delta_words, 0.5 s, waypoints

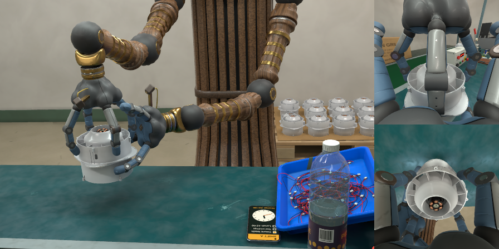R -257 462 1192, 2 100 0, -55 1 83, 138, tips 0 -79 179, 78 0 179, 0 78 179, -79 0 179. L -251 447 1196, -83 -6 -55, -36 -70 62, 195, tips 0 141 158, 141 0 160, 2 -108 178, -108 2 178. Camera 636, -2 34 94, 100 6 0

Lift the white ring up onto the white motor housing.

R down 2 away 1 open 6t500497500i504500500m500503500r496500500 L up 1 tipaway 0t500500500i500500500m496509503r509496503
